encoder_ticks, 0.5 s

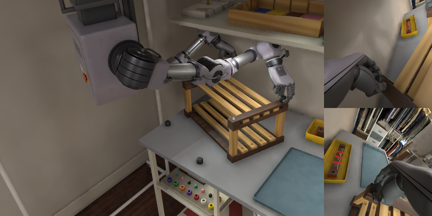R joints 60 -17 30 -44 -103 106, 656 -200 230, 0 -1 -100, -11 -99 1, 23, tips 13 27 124, 22 63 124, 5 67 126, -11 40 59, -27 38 54. L joints 38 -4 84 10 -87 -20, 652 200 229, 1 0 -100, -92 40 0, 21, tips 21 -29 124, 22 -64 125, 5 -66 125, -12 -40 58, -27 -37 53. Torso joints 689. Base. Camera -188 -1011 924, 29 79 -54, 91 -41 -11
2733,1859,2385,1548,878,3255,23,13,27,124,22,63,124,5,67,126,-11,40,59,-27,38,54,2479,2003,3004,2162,1059,1823,21,21,-29,124,22,-64,125,5,-66,125,-12,-40,58,-27,-37,53,689,0,0,2048

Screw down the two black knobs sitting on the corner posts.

2730,1859,2390,1548,876,3254,34,15,22,124,23,71,125,5,72,126,-11,39,64,-27,38,58,2480,2004,3004,2164,1057,1822,33,17,-23,124,22,-70,125,5,-71,125,-11,-40,64,-27,-37,58,689,0,0,2048
